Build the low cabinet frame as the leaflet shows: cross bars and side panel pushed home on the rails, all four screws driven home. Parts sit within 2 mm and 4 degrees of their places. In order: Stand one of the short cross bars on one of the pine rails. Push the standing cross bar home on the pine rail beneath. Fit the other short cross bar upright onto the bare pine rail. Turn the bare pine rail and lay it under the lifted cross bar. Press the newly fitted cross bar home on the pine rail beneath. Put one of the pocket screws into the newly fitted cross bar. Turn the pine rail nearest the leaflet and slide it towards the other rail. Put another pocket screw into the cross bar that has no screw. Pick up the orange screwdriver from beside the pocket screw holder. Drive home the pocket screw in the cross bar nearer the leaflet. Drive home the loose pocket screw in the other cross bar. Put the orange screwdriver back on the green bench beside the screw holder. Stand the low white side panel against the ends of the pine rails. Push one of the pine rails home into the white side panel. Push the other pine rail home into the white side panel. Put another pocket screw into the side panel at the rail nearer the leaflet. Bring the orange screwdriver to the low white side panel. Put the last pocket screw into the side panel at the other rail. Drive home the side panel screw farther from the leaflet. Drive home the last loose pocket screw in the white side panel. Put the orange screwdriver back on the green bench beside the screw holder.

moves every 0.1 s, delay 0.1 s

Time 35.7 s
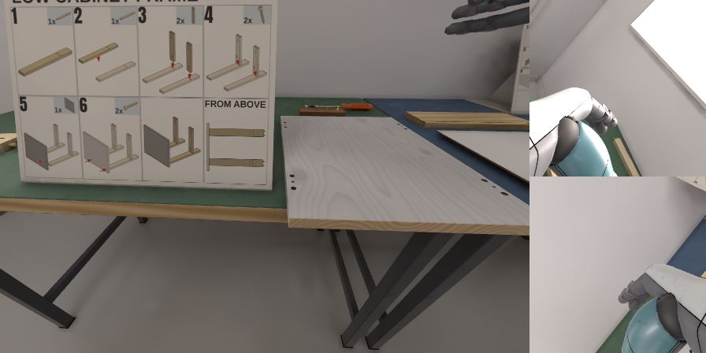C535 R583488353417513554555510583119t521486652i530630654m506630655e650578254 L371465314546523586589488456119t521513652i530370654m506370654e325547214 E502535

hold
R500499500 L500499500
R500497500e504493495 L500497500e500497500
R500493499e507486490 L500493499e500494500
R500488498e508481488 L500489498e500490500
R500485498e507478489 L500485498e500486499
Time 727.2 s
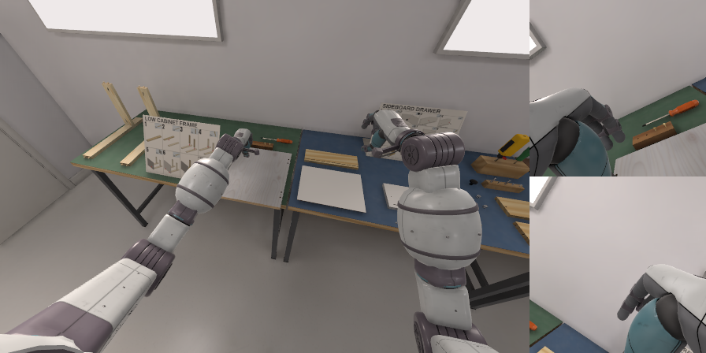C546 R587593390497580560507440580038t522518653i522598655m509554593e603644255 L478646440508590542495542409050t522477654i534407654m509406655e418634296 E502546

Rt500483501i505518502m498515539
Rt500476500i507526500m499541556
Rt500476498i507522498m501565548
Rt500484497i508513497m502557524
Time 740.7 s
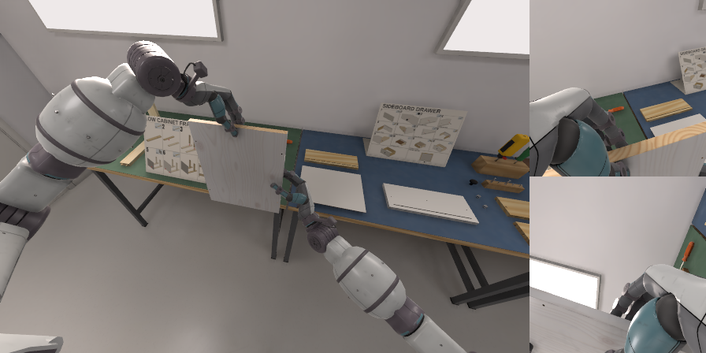C546 R510626367412460526528499596039t522528653i534588655m509588655e611644235 L476580380541591490476500403012t521459653i534427655m508427654e363584300 E502546

Rt500505500i500493500m500495500
Rt500504500i500499500m500495500
Rt500504500m500494500
Rt500504500m500494500
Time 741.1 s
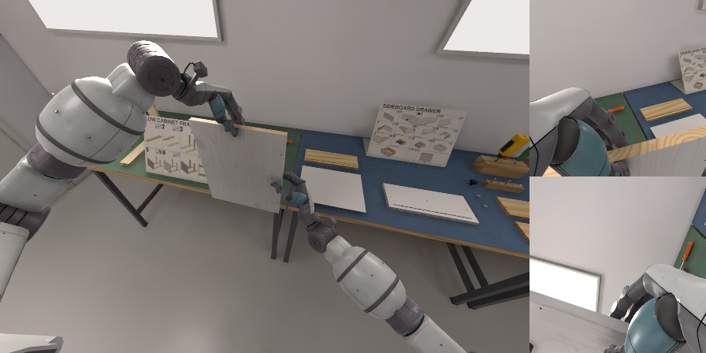C546 R510626368412460526528499596025t522535653i534580655m509581655e611645235 L476580380541591490476500403012t521459653i534427655m509426654e363584300 E502546

Rt499505500m500500499
Rt499505500m500502500
Rt500505500
Rt500505500
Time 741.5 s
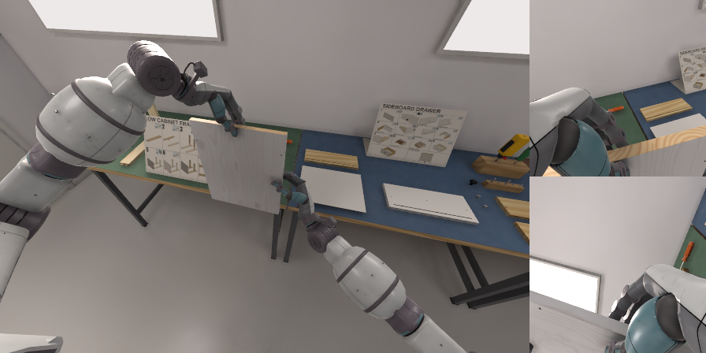C546 R510626368412460526528499596019t521540653i534582655m509578654e611644235 L476580380541591490476500403012t521459653i534427655m509426654e363584300 E502546

Rt500505500
Rt500501499i499498499m500499499
Rt501510496i499493498m500493497
Rt502520492i498488497m499487495
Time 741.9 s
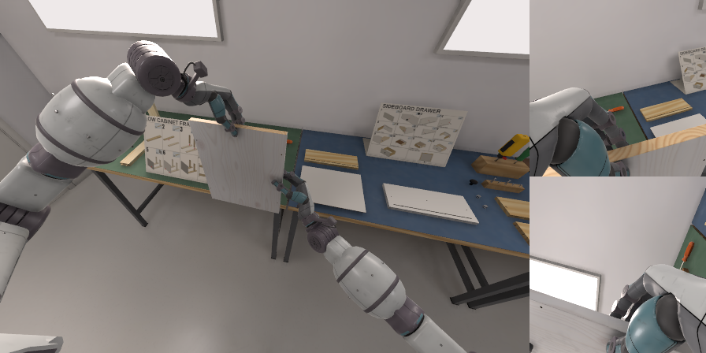C546 R510626367412460526529499596016t521544654i534582655m509580655e611644235 L476580380541591490476500403012t521459653i534427655m509426654e363584300 E502546

Rt503528489i498485496m499484494
hold
Rm499486494
Rt503527489
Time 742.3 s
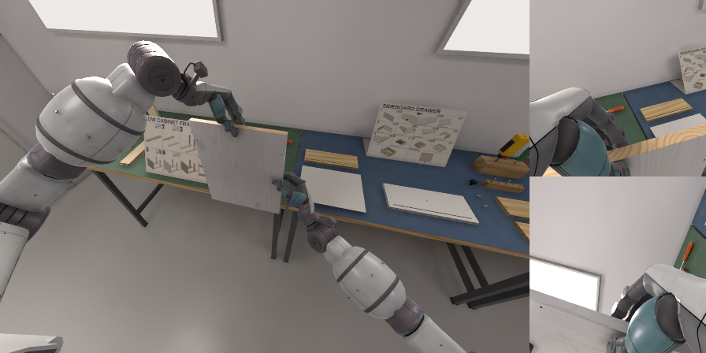C546 R510626368412460526529499596012t521545653i533578654m509577654e611645235 L476580380541591490476500403012t522459653i534427655m509426654e363584300 E502546

hold
hold
hold
hold
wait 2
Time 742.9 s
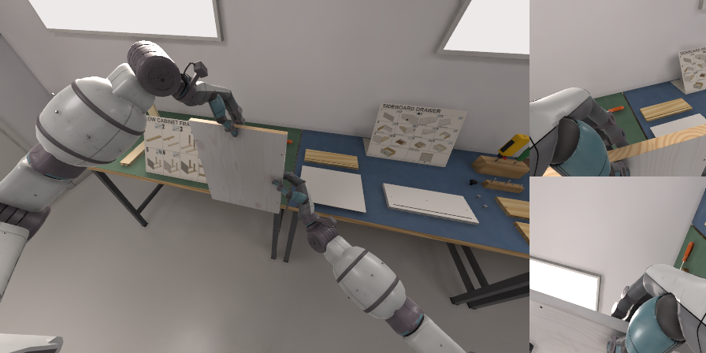C546 R510626368412460526529499596012t521545653i533578654m509577654e611645235 L476580380541591490476500403012t522459653i534427655m509426654e363584300 E502546

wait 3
R501499500
hold
hold
R501500499
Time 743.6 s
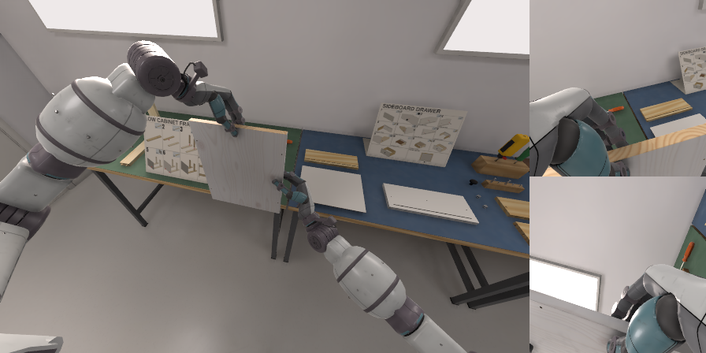C546 R510626368412460526529499596012t521545653i533578654m509577654e611644235 L476580380541591490476500403012t522459653i534427655m509426654e363584300 E502546

hold
hold
R500497499499500498500 L495497500499500497500
R500494498498500494500 L489499501499500494500e489501487
R499489498498500490500 L481502502498499490500e483505478
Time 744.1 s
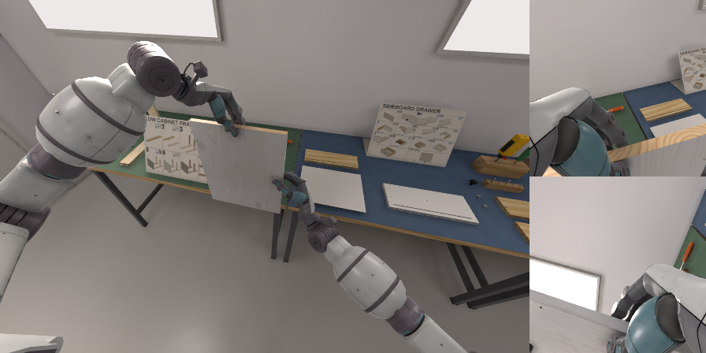C546 R510625368412461526529499596012t521545653i533578654m509577654e611644234 L476580380542590490476500403012t522459653i534427655m509426654e363584300 E502546

R498485498497500487500 L475505503497500487500e481508471
R497483498496500484500 L469509504496500483500e479512465
R496480498495500481500 L467512505495500481500e480513462
R494481498495499480500 L467517505495500480500e483515463
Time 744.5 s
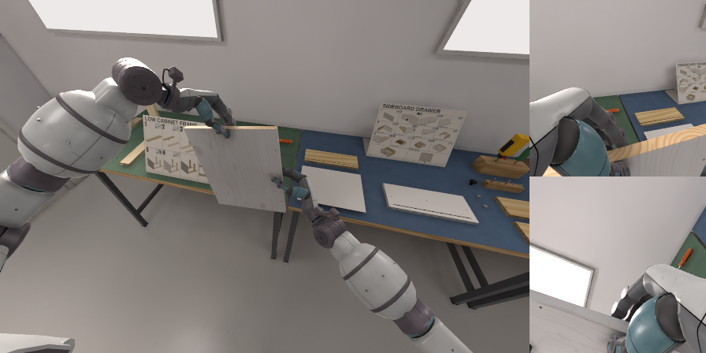C546 R509621368407477528529499596012t521546653i533578654m509578654e613643233 L468583381557581487476500403012t522459653i534427655m509426654e356588289 E502546

R492479499496499481500 L467517505495500480500
R490481500496500481500e501497516 L468521505495499481500
R489482501495500481500e500497522 L469523505495499481500
R488481501495500480500 L470525505495499480500
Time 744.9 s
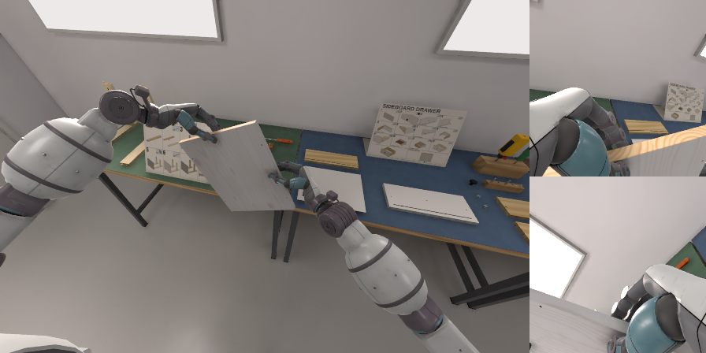C546 R506615367404505528528498596012t521545653i533578654m509578654e613643235 L456590383576562482477500403012t521459653i534427655m509426654e350594275 E502546

R486483501495499480500 L472528504495500480500
R484484501496499481500 L474530504495500480500
R482484502496499481500 L476531503495500480500
R481487502496499480500 L478534503495500480500
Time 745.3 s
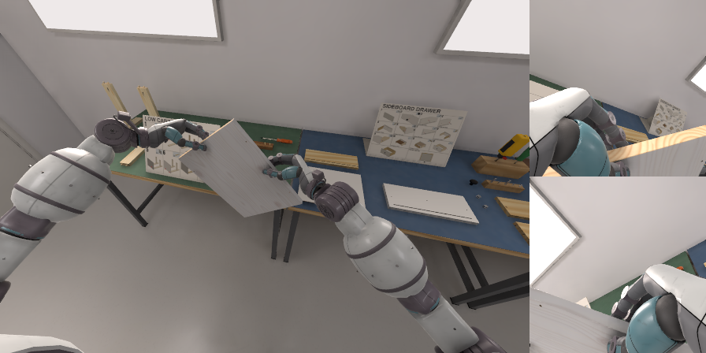C546 R500610368409532526527497596012t521545653i533578654m509578654e612641248 L445600385590538479477500403012t522459653i534427655m509426654e353606266 E502546

R480487502495499480500 L480535502495500481500
R478489502495499480500 L483536501495500481500
R477489502495499480500 L484537500495500481500
R476492503495499480500 L487539500495500480500
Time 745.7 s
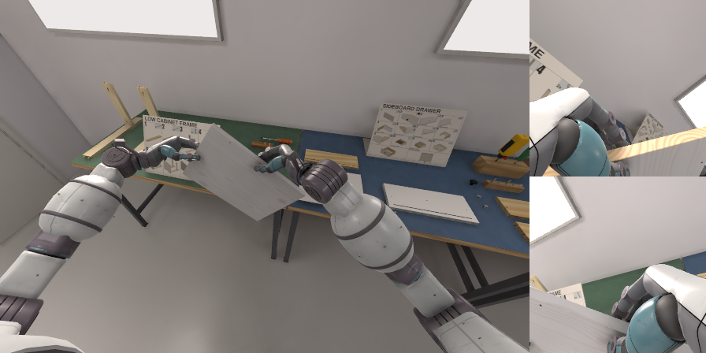C546 R493607369421557523526496597012t521545653i533578654m509578654e607637267 L437613386597512478478499403012t522458653i534427655m509426654e363621260 E502546

R475493503495499480500 L490540500495500480500e534530499
R474495503495499480500 L493541499495501480500e535527501
R474496503496499481500 L495539498495501481500e535524503
R475498503496499482500 L498538497495501482500e534522505
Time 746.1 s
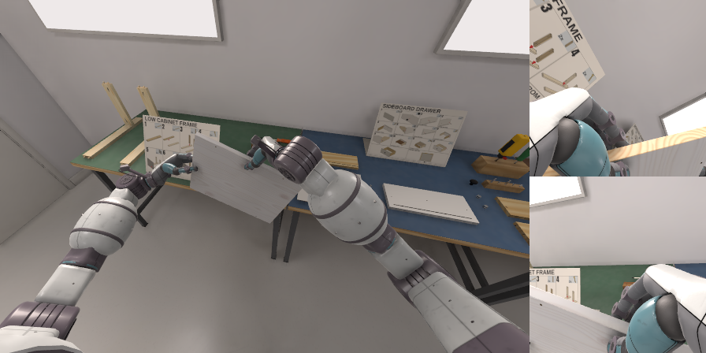C546 R484606370439577519525496597012t521545653i533578654m509578654e596630287 L431627386596483478478499403012t522458653i534427655m509426654e376633259 E502546

R477499503496499484500 L501533497496501484500e530518506
R482499501497499487500 L503524498497500488500e524512506
R487499500498499491500 L504515498498500492500e517508504
R493498500 L505506498499501496500e509504503
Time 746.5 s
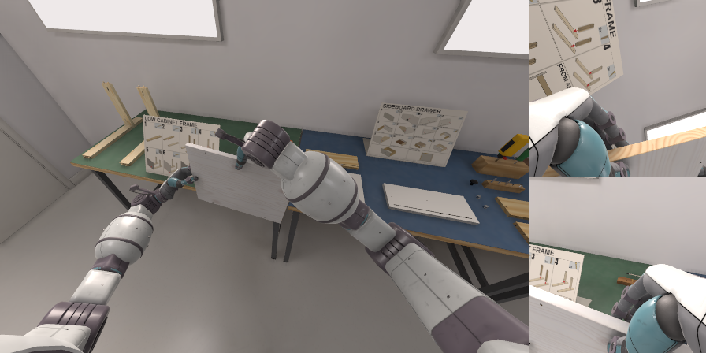C546 R477607371458590514524496597012t521545653i533578654m509578654e585623302 L429641386590462480478498403012t522458653i534427655m509426654e388640261 E502546

R497499499499499499500 Le503502502
L505498499
hold
hold
